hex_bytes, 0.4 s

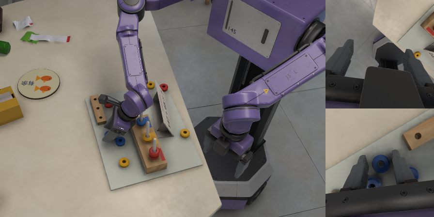R -129 1064 764, -50 87 0, 1 0 100, 45. L 206 833 525, 0 100 0, -71 0 70, 94. Base. Camera 1098, 4 77 64, 100 -6 0

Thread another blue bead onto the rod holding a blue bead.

7ED804817800800800849800800800800800800000800800800
